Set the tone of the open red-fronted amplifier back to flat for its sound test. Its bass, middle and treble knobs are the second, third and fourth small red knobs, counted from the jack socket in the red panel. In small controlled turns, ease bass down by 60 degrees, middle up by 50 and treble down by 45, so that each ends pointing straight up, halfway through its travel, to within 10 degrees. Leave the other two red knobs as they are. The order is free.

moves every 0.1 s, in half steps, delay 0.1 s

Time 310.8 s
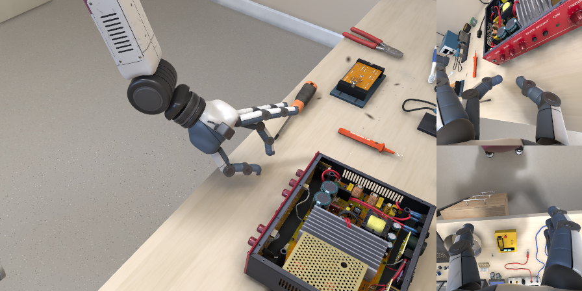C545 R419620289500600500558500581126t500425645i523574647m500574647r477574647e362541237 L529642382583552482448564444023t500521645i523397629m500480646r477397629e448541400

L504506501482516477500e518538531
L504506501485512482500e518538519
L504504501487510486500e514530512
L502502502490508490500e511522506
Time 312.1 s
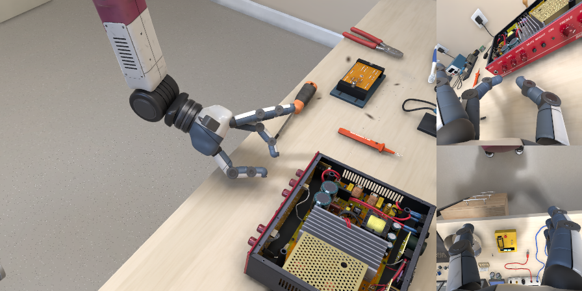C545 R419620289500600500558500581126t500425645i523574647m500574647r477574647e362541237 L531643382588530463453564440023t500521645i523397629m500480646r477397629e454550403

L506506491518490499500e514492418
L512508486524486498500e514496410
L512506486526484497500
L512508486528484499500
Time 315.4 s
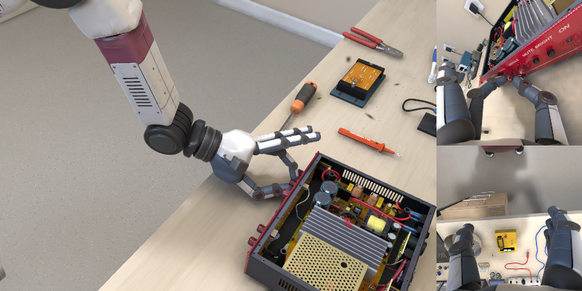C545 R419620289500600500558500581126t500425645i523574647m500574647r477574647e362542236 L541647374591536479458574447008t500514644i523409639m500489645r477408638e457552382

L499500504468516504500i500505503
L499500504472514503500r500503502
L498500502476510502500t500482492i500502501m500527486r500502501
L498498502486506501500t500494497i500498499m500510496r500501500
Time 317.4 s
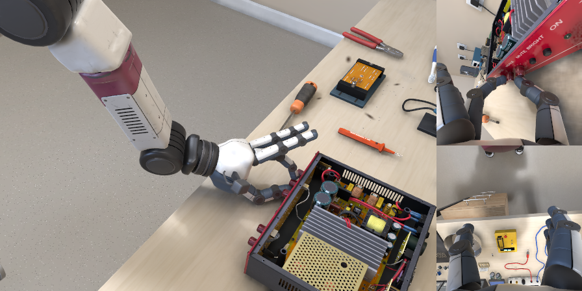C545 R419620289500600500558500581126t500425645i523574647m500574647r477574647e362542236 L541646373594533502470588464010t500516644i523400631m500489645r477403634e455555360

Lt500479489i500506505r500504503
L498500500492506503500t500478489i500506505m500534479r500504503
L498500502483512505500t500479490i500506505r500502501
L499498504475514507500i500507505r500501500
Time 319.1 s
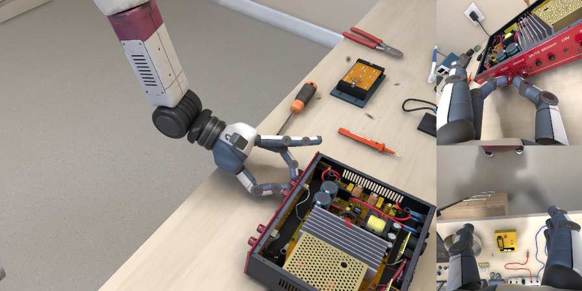C545 R419620289500600500558500581126t500425645i523574647m500574647r477574647e362541237 L541647374587532462451560437009t500516644i523415643m500489645r477414642e457556399

Lt500501500i500501501m500499500r500501501
L498500500508498499500i500503502r500503502
L500498498520494498500
L499498496526490497500t500500499i500497499m500498500r500498499
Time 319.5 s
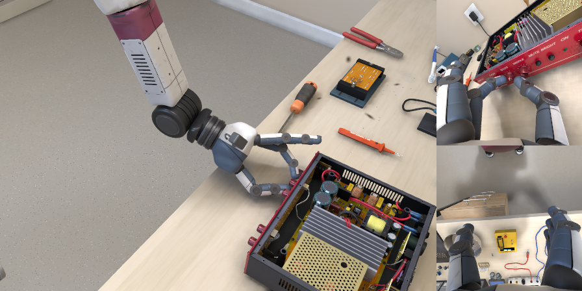C545 R419620289500600500558500581126t500425645i523574647m500574647r477574647e362541237 L541646374588533464452562439013t500518644i523417643m500487646r477416643e457554396

L499498496526488497500t500498500i500482487m500504499r500483487
L500500498526488497500t500488496i500483488m500519492r500484488
L500500498524488498500t500480491i500490493m500531482r500491493
Lt500477488i500501500m500533479r500499499
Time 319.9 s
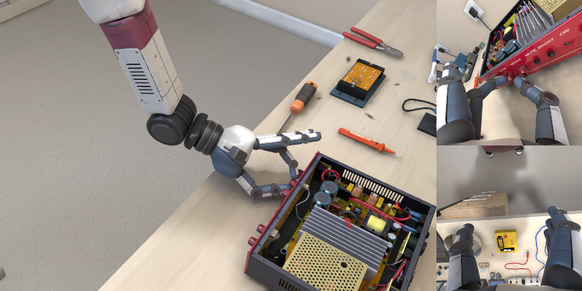C545 R419620289500600500558500581126t500425645i523574647m500574647r477574647e362541237 L541646374591536478458574448009t500516644i523404635m500489645r477407637e457552383

L500500498504496499500t500477488i500505504m500533479r500502501
Lt500478489i500506504r500502501
L500500500i500507504r500501500
L500500502492504501500i500505503r500499499
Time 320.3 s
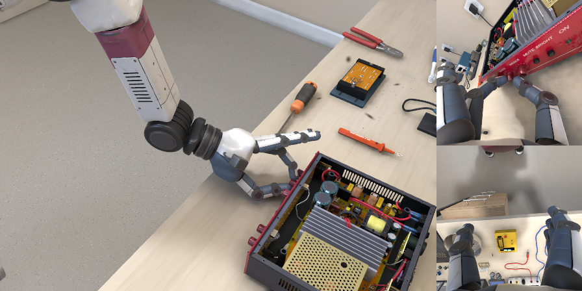C545 R419620289500600500558500581126t500425645i523574647m500574647r477574647e362541237 L541646374591537482460576450008t500515643i523408638m500490645r477413641e457552381

L500500502482510503500i500506504
L501500504474512503500i500507504
L501500504472512503500
L500500502474512503500i500502501
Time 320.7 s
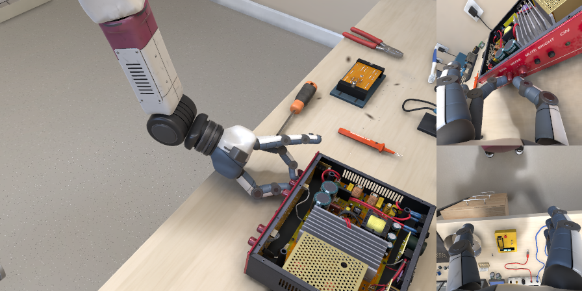C545 R419620289500600500558500581126t500425645i523574647m500574647r477574647e362541237 L541646374589535471455568443008t500515643i523416643m500490645r477416643e457553393

L500500502476510502500i500502501
L498500502486506501500
hold
L500500500
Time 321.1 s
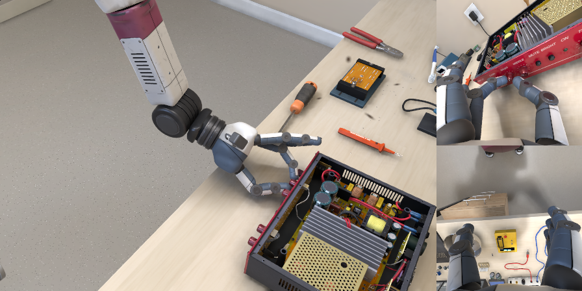C545 R419620289500600500558500581126t500425645i523574647m500574647r477574647e362541237 L541646374587532462451560437008t500515643i523419644m500490645r477416643e457556401

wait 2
Lt500488496m500518492r500498499
Lt500499500m500501500r500499500
L500500500498500500500t500501500m500499500
L500500500
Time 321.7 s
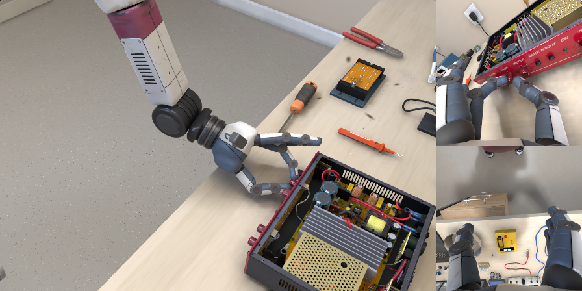C545 R419620289500600500558500581126t500425645i523574647m500574647r477574647e362541237 L541646374587532462451560437010t500516644i523419644m500489646r477416643e457556401

L494500503t500500499r500501500
L487500506i500499499m500500499r500499500
L479500508t500500499i500496498m500498500r500498499
L475500507498502500500t500502500m500495500r500496498
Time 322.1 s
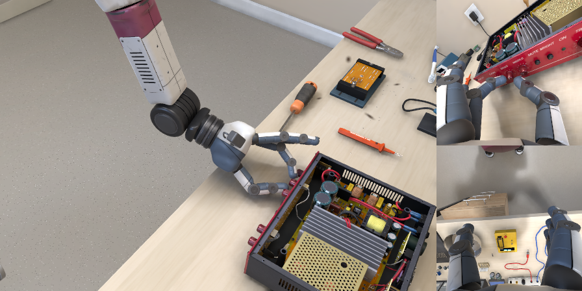C545 R419620289500600500558500581126t500425645i523574647m500574647r477574647e362541237 L539646375587532462451559436011t500517643i523419644m500488645r477416643e456555402

L477500496496502501500t500503501i500489493m500494501r500491494
L481500487t500503501i500488492m500495501r500489492
L486498480498502498500t500503501i500488492r500492494
L488498480496502501500i500489492m500498501
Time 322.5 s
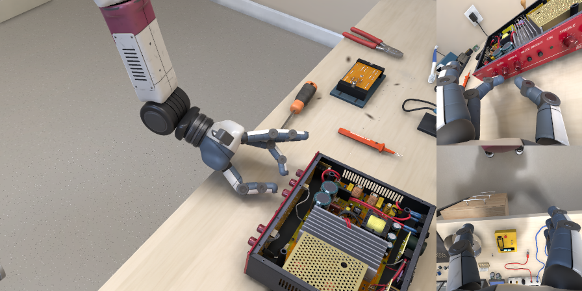C545 R419620289500600500558500581126t500425645i523574647m500574647r477574647e362541237 L535646374586531461450558436019t500519644i523408637m500482646r477407637e456554403

L494498481t500502501i500493494r500496497
L501498484496500501500i500496496
L510500486i500497497
L514502489r500496496
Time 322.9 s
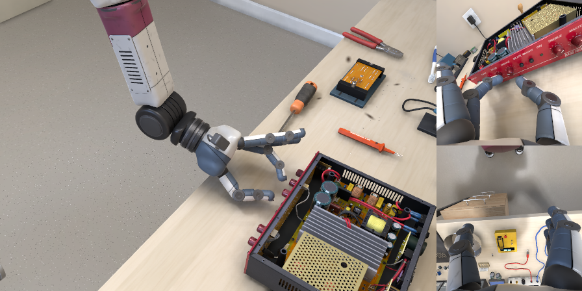C545 R419620289500600500558500581126t500425645i523574647m500574647r477574647e362541237 L534646370586530459449556435023t500521645i523402633m500481647r477404635e456554402

L514500489i500496496r500496496
L513500492i500496496
Lr500493494
Lr500492493
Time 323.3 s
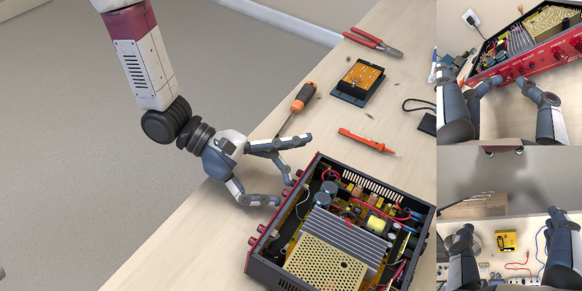C545 R419620289500600500558500581126t500425645i523574647m500574647r477574647e362541237 L537646368586530459449556434023t500521645i523401633m500481647r477403634e457555400

Li500496496r500493494
Lr500498498
hold
Lt500495500m500505500
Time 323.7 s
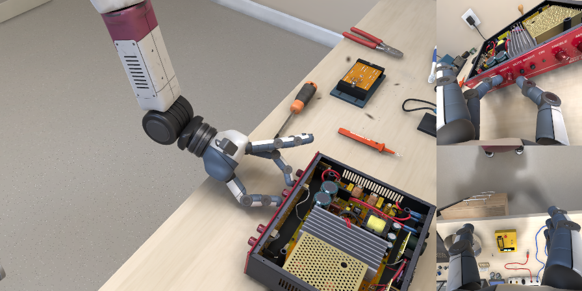C545 R419620289500600500558500581126t500425645i523574647m500574647r477574647e362541237 L537646368586530459449556434023t500521645i523402633m500481647r477398629e457555400

L502502500502502498500i500496496
L502504500m500505500
L500504500500500500500t500495500m500505500
Lt500495500m500505500
L500500500t500500501m500505500
